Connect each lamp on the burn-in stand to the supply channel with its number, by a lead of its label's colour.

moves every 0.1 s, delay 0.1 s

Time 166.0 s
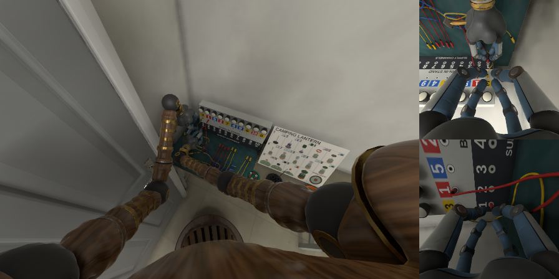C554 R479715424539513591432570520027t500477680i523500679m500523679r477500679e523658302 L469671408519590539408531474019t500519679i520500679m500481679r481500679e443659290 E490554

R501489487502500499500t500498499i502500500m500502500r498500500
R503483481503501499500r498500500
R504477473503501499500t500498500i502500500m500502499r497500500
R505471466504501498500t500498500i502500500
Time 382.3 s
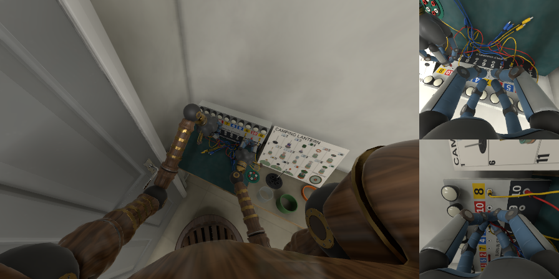C554 R571695386543500590437571530001t500493676i509499673m500513676r490499674e560671223 L510672389540587530418549469019t500519679i520500678m500481679r480500679e441661286 E490554

hold
R502499501
R504500504
R505500507
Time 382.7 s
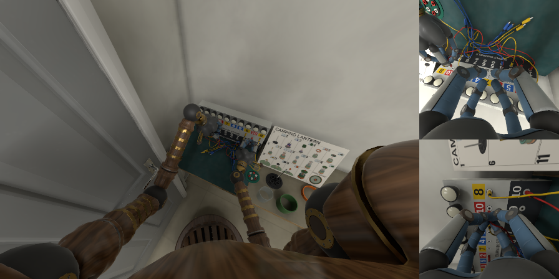C554 R572695387543500590437571530001t500493676i509499673m500513676r490499674e560671223 L510672389540587530418549469019t500519679i520500678m500481679r480500679e441661286 E490554

R504500507
R503499507
R502498506
R503498506
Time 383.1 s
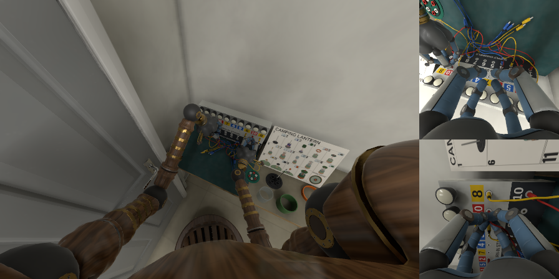C554 R573695390543500590437571530001t500493676i509499673m500513676r490499674e560672226 L510672389540587530418549469019t500519679i520500678m500481679r480500679e441661286 E490554

R504497507
R505497509
R505497509
R505497507
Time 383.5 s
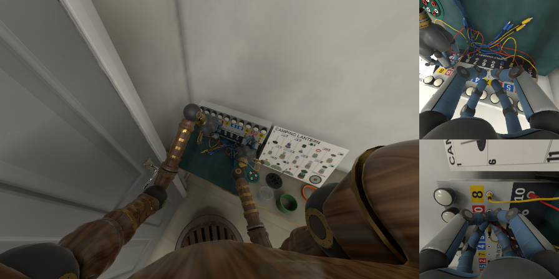C554 R574695392543500590436571530001t500493675i509499673m500513676r490499673e560672228 L510672389540587530418549469019t500519679i520500678m500481679r480500679e441661287 E490554

hold
hold
hold
R502498503
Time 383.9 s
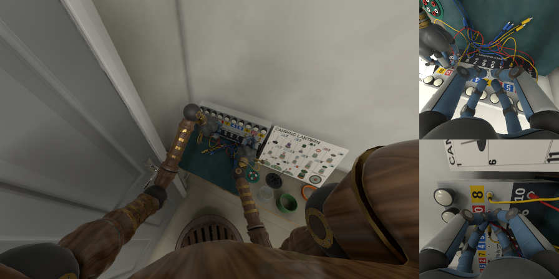C554 R574695392543501590436571530000t500493675i509499673m500513676r490499673e560672228 L510672389540587530418549469019t500519679i520500678m500481679r480500679e441661287 E490554

R500499499
R499499498
R499499498t500515490i481501487m500475483
Rt500508494i488501492m500483489r513501492
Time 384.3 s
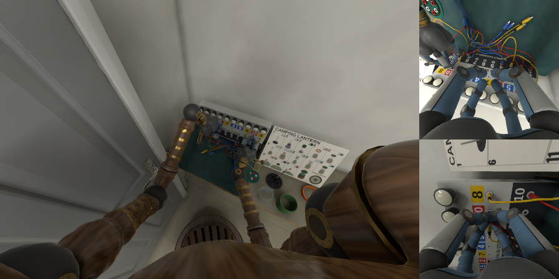C554 R574695391543500590436571530001t500493676i509499673m500513676r490499674e559672227 L510672389540587530418549468019t500519679i520500678m500481679r480500679e441661286 E490554

R499498498t500495500i503501501m500497498r499501501
Rt500486503i513501505m500508502r489501505
Rt500484504i515501506m500510503r487502506
Rt500489503m500510503r489501504
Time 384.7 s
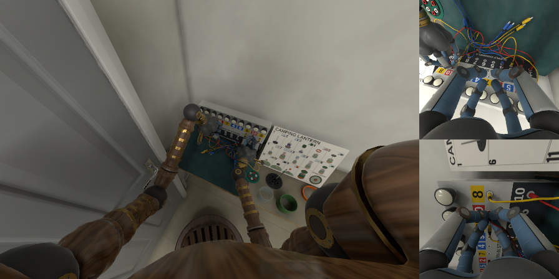C554 R574695391543500590437571530014t500483677i516500676m500517677r484499677e560672227 L510672389540587530418549469019t500519679i520500678m500481679r480500679e441661286 E490554

Rt500497500i505500501m500508502r495500501
Ri501500500
Rt500501500
hold
R499499498m501500500
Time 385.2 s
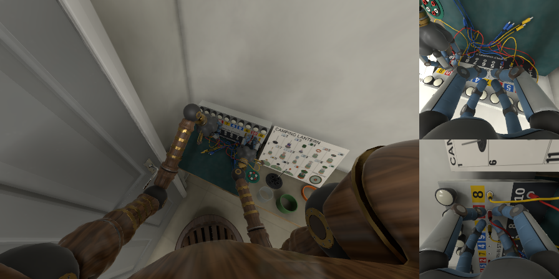C554 R574695391543500590437571530029t500477679i523500679m500526679r477500679e560672227 L510672389540587530418549469019t500519679i520500678m500481679r480500679e441661286 E490554

R497498495
R495497490m501499500
R492494483
R490491479m501498500
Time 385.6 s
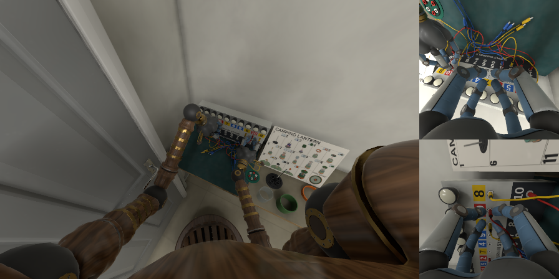C554 R572694388543500590437571530028t500478679i523500679m500525679r477500679e560671225 L510672389540587530418549469019t500519679i520500678m500481679r480500679e441661286 E490554

R490490481
R493491485t500498500i501500500m500499500r499500500
R495494487m499501500
R495496487t500497500i502500500m499502500r498500500
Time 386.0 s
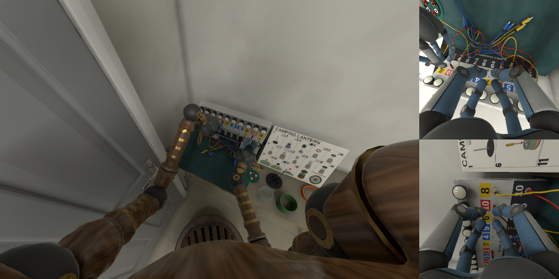C554 R569690381543501590436571530028t500477679i524500679m501524679r476500679e560669218 L510672389540587530418549469019t500519679i520500678m500481679r480500679e441661287 E490554

R494497480i502500500m500502500r497500500
R492495473t500498500i503500500m500502500
R490493465501500500500t500498500m500503500r497500500e501488473
R490493460
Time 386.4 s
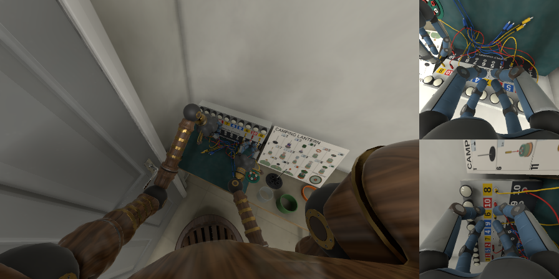C554 R566689371543500590436571530033t500474679i526500679m500526679r474500679e561666210 L510672389540587530418549469019t500519679i520500678m500481679r480500679e441661286 E490554

R495492458
R501491459
R509491462501501500500
R515491466
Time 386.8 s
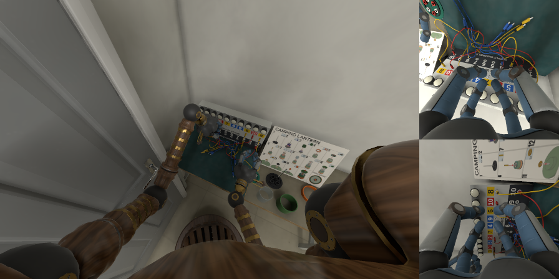C554 R565685353543501590436571530036t500473679i527500679m500528679r472500679e564658195 L510672389540587530418549469019t500519679i520500678m500481679r480500679e441661287 E490554

R518491472
R518492477
R514494484
R509496490
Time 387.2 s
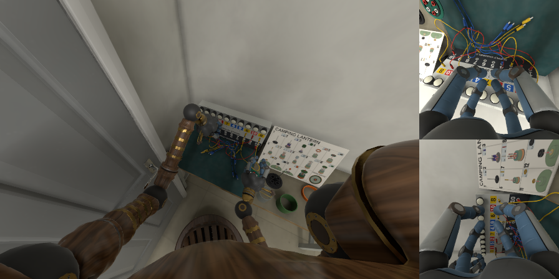C554 R573682342543500590436571531036t500473679i527500679m500528679r472500679e570649184 L510672389540587530418549469019t500519679i520500678m500481679r480500679e441661287 E490554

R504497495
hold
R499499498500500500500
hold
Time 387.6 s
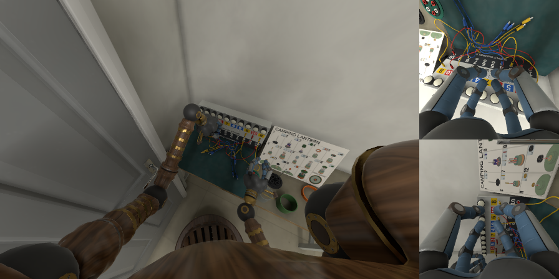C554 R575681340544500590436571531036t500473679i527500679m500528679r472500679e571647182 L510672389540587530418549469019t500519679i520500678m500481679r480500679e441661287 E490554

R500500499
R503500498 L503500497500502501500
R505499496 L507501495500504503500
R506499495 L512502493501507505500
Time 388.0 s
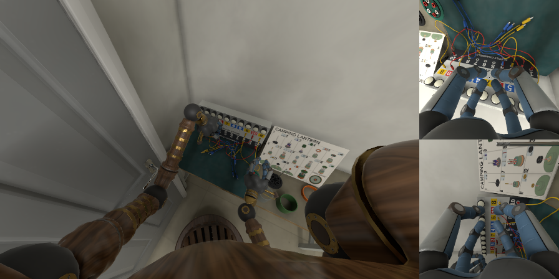C554 R576681340543500590436571531036t500473679i527500679m500528679r472500679e572647182 L511672389540587529417548470019t500519679i520500678m500481679r480500679e441661287 E490554

R507500495 L516503490501510506500
R507500496 L521505488501513507500
R506499496 L524506487502515508500
R503499497 L525506486502516509500
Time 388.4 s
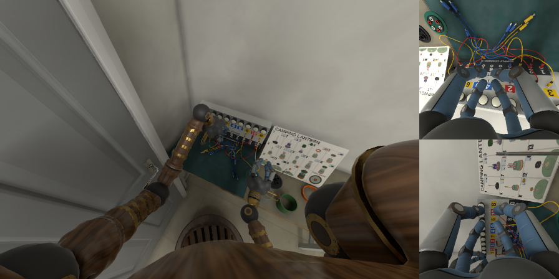C554 R579681338543500590436571531036t500473679i527500679m500528679r472500679e573646180 L519674385535590524409539486019t500519679i520500678m500481679r480500679e443660290 E490554

R501499498 L526505485502516509500
L525505485502515509500
L525505486502515509500i499500500
L525506486502516509500
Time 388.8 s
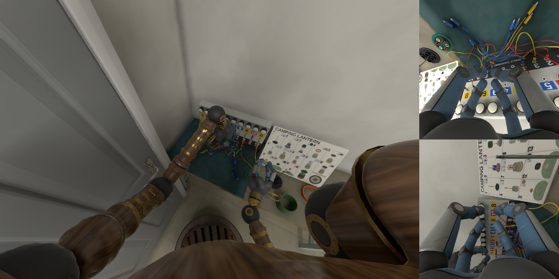C554 R579681338543500590436571531036t500473679i527500679m500528679r472500679e574645180 L530677378527594519404526509019t500519679i520500678m500481679r480500679e447656295 E490554

L526506485502516509500
L526506485502515509500
L526505485502515509500e513487515
L525505485501515509500
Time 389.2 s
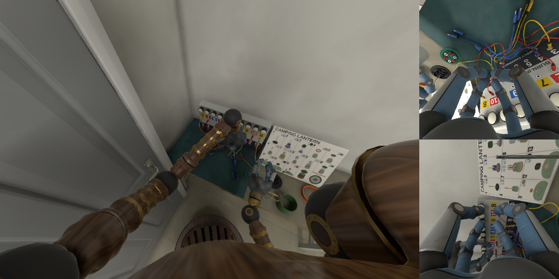C554 R579681338544500590436571531036t500473679i527500679m500528679r472500679e574645180 L541681372517597517406511533019t500519679i519500678m500481679r480500679e453652300 E490554

L524507486501515509500
L522512487501514508500
L518518489501513507500
L512526491501511505500
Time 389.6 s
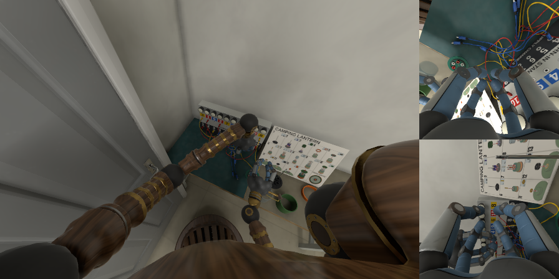C554 R579681338544500590436571531036t500473679i527500679m500528679r472500679e573645180 L552686367507599515415498553019t500519679i519500678m500481679r480500679e459646306 E490554

L507533495500508504500
L503541496499506504500
L500544498500505503500
L500541499500504502500
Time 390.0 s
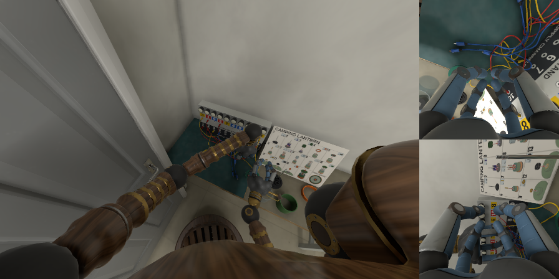C554 R579681338544500590436571531036t500473679i527500679m500528679r472500679e573645180 L554702365501599514423492563019t500519679i519500678m500481679r480500679e463646305 E490554

L500534499500503502500
L499524499500502501500
L498515499500501500500
L498507499
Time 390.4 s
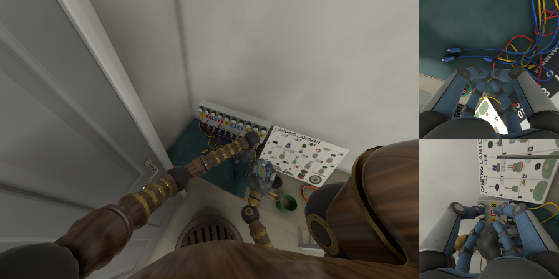C554 R579681338544500590436571531036t500473679i527500679m500528679r472500679e573645180 L554716365499599513426491567019t500519679i519500678m500481679r480500679e465647303 E490554

L499501498
hold
hold
L496504497500501500500
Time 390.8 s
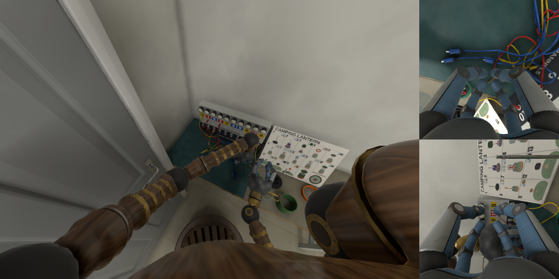C554 R579681338544500590436571531036t500473679i527500679m500528679r472500679e573645180 L554717365499599513426491567019t500519679i519500678m500481679r480500679e465647303 E490554

L492509495499502500500
L487515493499503500500
L485518492499504500500
L488519492
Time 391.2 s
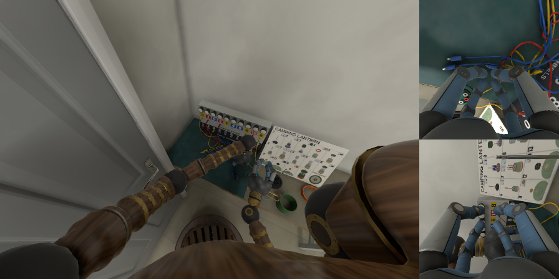C554 R579681338543500590436571531036t500473679i527500679m500528679r472500679e573645180 L550722363500599512428491569019t500519679i519500678m500481679r480500679e462649301 E490554

L493517494500501500500
L498512496
L499507498
hold
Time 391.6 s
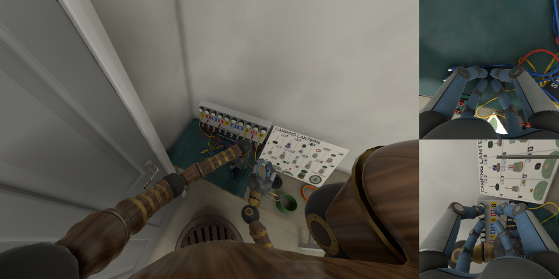C554 R579681338543500590436571531036t500473679i527500679m500528679r472500679e573645180 L548729361500599511430492571019t500519679i519500678m500481679r480500679e460652298 E490554

hold
Lt500497500i498500500m500502500r503500500
Lt500495500i496500500m500504500r505500500
Lt500495500i496500500m500504500r506500500
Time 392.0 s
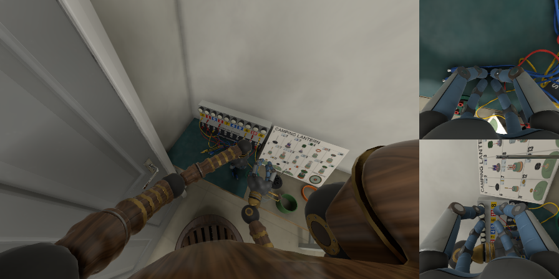C554 R579681338544500590436571531036t500473679i527500679m500528679r472500679e573645180 L548730361500599511430492571016t500518679i518500679m500482679r481500679e460652298 E490554

Lt500495499i496500500m500505500r506500499
Lt500494499i495500500m500505500r507501499
Lt500494500i495500500m500505500r507501499
Lt500495500i495500500m500505500r502501499
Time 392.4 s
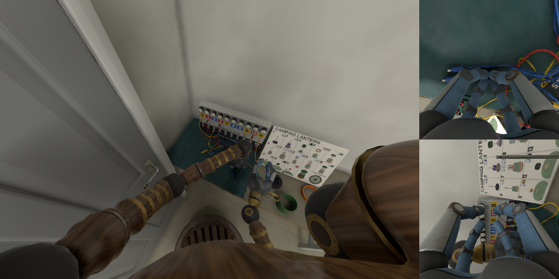C554 R579681338544500590436571531036t500473679i527500679m500528679r472500679e573645180 L548729361500599512430492571006t500512679i513500679m500487679r486499680e460652298 E490554

Lt500499499i494500499m500506499
Li493500499m500508500
Li491500501m500509501
Li491500500m500510499
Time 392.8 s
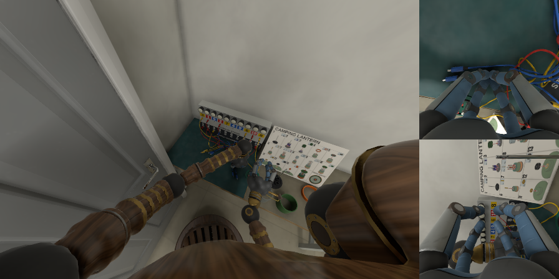C554 R579681338544500590436571531036t500473679i527500679m500528679r472500679e573645180 L548729361500599512430492571004t500513680i511501681m500489682r485499680e460652298 E490554

Lt500493496i485499493m501515492r511500494
Lt500480488i471499476m502533477r528500482
Lt500469478i456499459m502547460r542500467
Lt500466475i453499454m502551455r546501461
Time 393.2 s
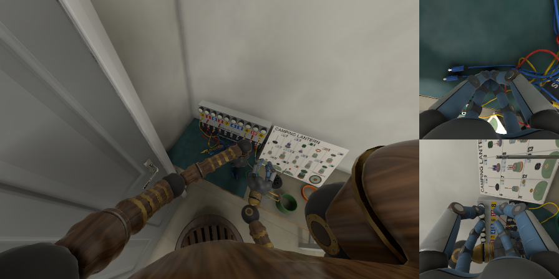C554 R579681338544500590436571531036t500473679i527500679m500528679r472500679e573645180 L548729361500599512430492571001t500513679i508501681m498492682r486499679e460652298 E490554

Li454499456
Li454499458r545502462
hold
Lm501549456
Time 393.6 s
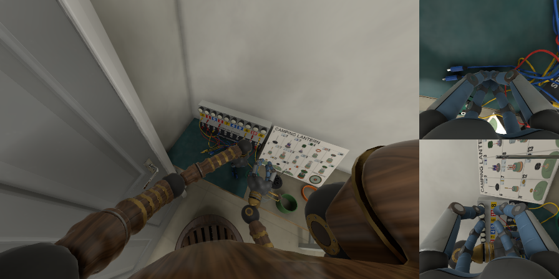C554 R579681338544500590436571531036t500473679i527500679m500528679r472500679e573645180 L548729362500599512430492571000t500512679i508501680m499492682r488498679e460652298 E490554

hold
L499497498
L499493498
L499486499499499500500
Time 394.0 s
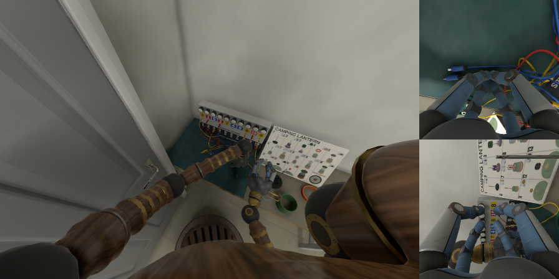C554 R579681338544500590436571531036t500473679i527500679m500528679r472500679e573645180 L548728361500599512430492571000t500512679i508501680m499492682r488497679e460652298 E490554

L499482499499497499500
L498480499499494497500
L497479499498491496500
L497480501498488495500
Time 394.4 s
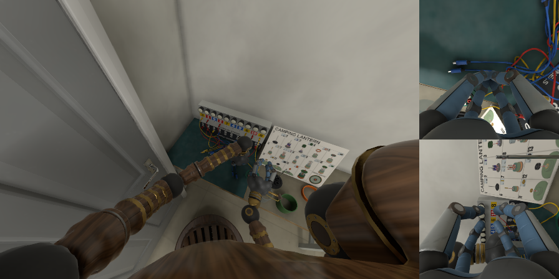C554 R579681338543500590436571531036t500473679i527500679m500528679r472500679e573645180 L548721361502599510425495566000t500512679i508501680m499492682r488497679e459653298 E490554

L497482501497486493500
L496483501497484492500
L496483501497483493500
L496484501496484493500
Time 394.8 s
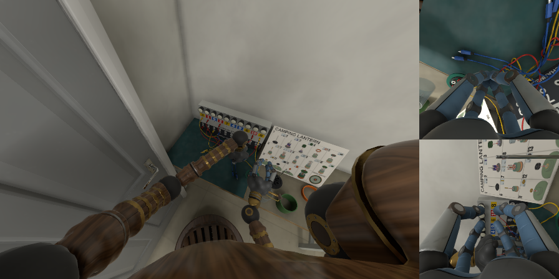C554 R579681338543500590436571531036t500473679i527500679m500528679r472500679e573645180 L547713362511599507412506547000t500512679i508501680m499492682r488497679e456655296 E490554

L496484501496484492500
L496484501497484492500
L496484501497484493500
L496484501497483493500
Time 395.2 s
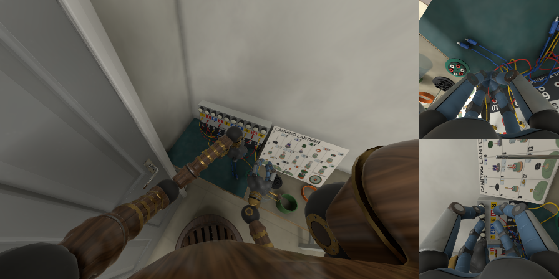C554 R579681338543500590436571531036t500473679i527500679m500528679r472500679e574645180 L546706363521598506405519523000t500512679i508501680m499492682r488497679e454657292 E490554

L496484501497483493500
L496484501497484492500
L496484500497484492500
L496483501497484493500
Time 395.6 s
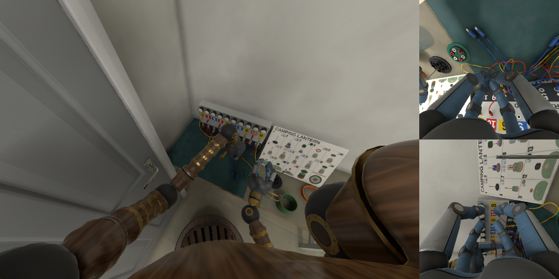C554 R579681338543500590436571531036t500473679i527500679m500528679r472500679e574645180 L545699364530595508405530497000t500512679i508501680m499492682r488497679e452660288 E490554

L496484501496484493500
L496486501496484493500
L496487502495484493500
L495491504493485494500
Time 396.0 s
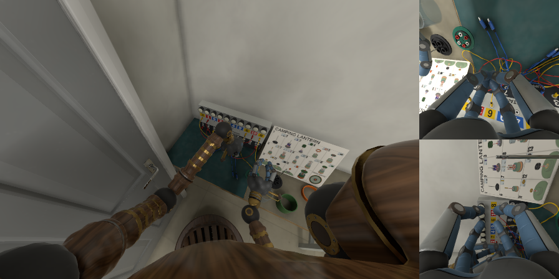C554 R579681338543500590436571531036t500473679i527500679m500528679r472500679e574645180 L544692365538592511412539472000t500512679i508501680m499492682r488497679e451662284 E490554

L494494506492486495500
L494496508490486495500
L494498508489486495500
L493499509489487496500
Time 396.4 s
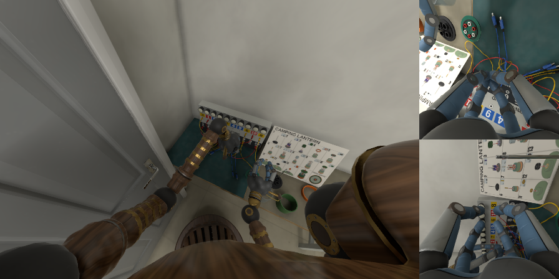C554 R579681338544500590436571531036t500473679i527500679m500528679r472500679e574645180 L541690368543590507425540448000t500512679i508501680m499492682r488497679e451662285 E490554

L493499509488487496500
L493498509488487496500
L493498509489487496500
L493499509489487496500
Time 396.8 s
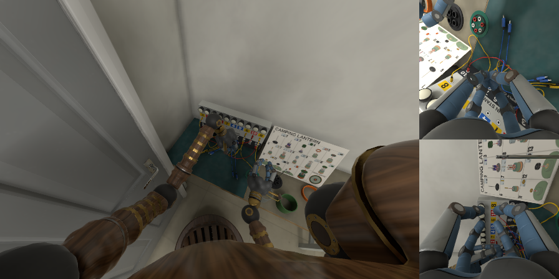C554 R579681338544500590436571531036t500473679i527500679m500528679r472500679e574645180 L539690372548588500440533427000t500512679i508502680m499492682r488497679e451660288 E490554

L493499508489486496500
L492499508489486496500
R498499499 L492499509489487495500
R493500502e493503503 L493499509488487495500
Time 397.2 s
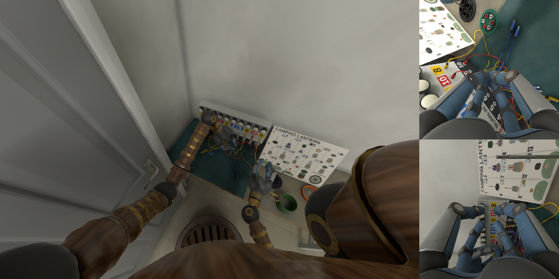C554 R579681338544500590436571531036t500473679i527500679m500528679r472500679e574645180 L536690376554584496459522411000t500512679i508502680m499492682r488497679e451659290 E490554

R487500505 L493499509488486496500
R478501509500501500500 L493499509489486496500
R470502514500502500500 L493499508489487496500
R461502518500502500500 L493499508489487496500
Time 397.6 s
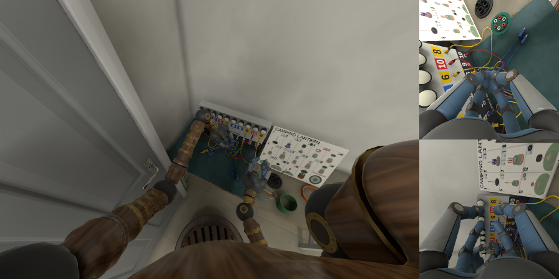C554 R572682341545500590437571531036t500473679i527500679m500528679r472500679e570648182 L534690380561579493480507402000t500512679i508502680m499492682r488497679e451658292 E490554

R456502521e493525532 L493499509489486496500
R453502522500502500500e505528541 L492499509489486496500
R453504522e502527545 L493499508488487496500
R453504522500502500500 L494499508489487495500
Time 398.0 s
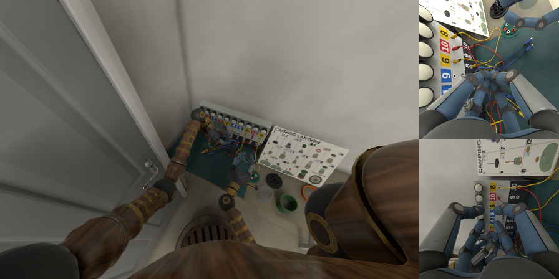C554 R553683351548500588438571534036t500473679i527500679m500528679r472500679e566658196 L531689385567574492501489401000t500512679i508502680m499492682r488497679e451657293 E490554

R453503522 L494499508489487495500
R453502522500501500500 L494499506490488496500
R454502521500501501500 L494499505492490497500
R460502519500502501500 L496500503494493498500
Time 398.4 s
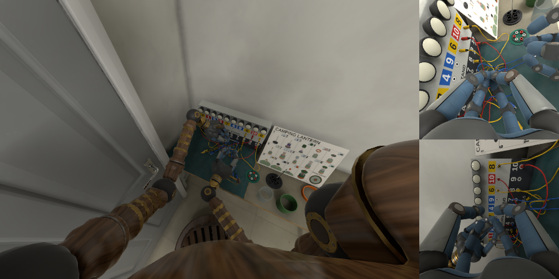C554 R532685360550499587439571536036t500473679i527500679m500528679r472500679e561668215 L529689388573568494518473406000t500512679i508502680m499492682r488497679e451657293 E490554

R467502516 L498499503496495499500
R476501511 L499499501
R485501506499500500500
R493500502
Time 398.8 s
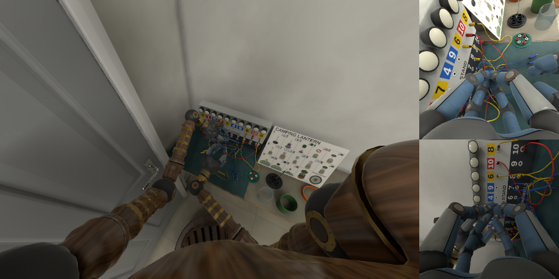C554 R519686367552500586439570537036t500473679i527500679m500528679r472500679e556673231 L528689389574567495523467408000t500512679i508502680m499492682r488497679e451657293 E490554

R498499500
hold
hold
R501501504500503500500 L500499499
R502502509500506501500
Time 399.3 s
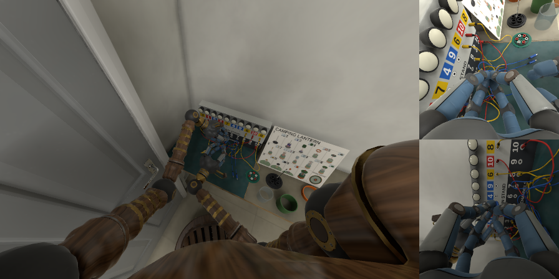C554 R518686367552500586439571536036t500473679i527500679m500528679r472500679e555673234 L528689389574567495523468408000t500512679i508502680m499492682r488497679e451657293 E490554

R504504516500508501500
R506506519499510500500t500501500i499500500m500498500r502500500
R508508517499507500500t500504498i494500497m500493497r506500497
R510509513499503501500t500502500i498500500m500497500r502500500
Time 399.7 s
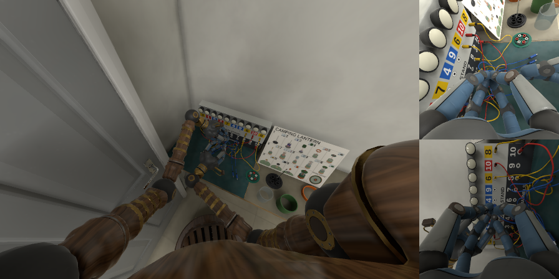C554 R520689374561501579444570543035t500473679i527500679m500528679r472500679e553675247 L528689389574567495523468408000t500512679i508502680m499492682r488497679e451657293 E490554

R510508510t500502499i497500499m500497498r502500499
R509505508t500508496i488500494m500488494r512500495
R506503506500500500500t500500501i501500500m500501500r500500501
R503502504t500505498i492500496m500492496r508500496
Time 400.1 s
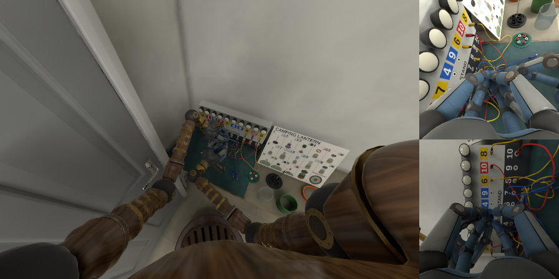C554 R524692379564502577445570544023t500478677i521500676m500521676r478500676e552675251 L528689389574567495523468408000t500512679i508502680m499492682r488497679e451657292 E490554

R502500502t500497503i505500504m500505504r495500503
Rt500502499i498500500m500498500r503500499
Rt500509495i488500493m500488493r514500493
Rt500501500i500501500m500500501r499500500
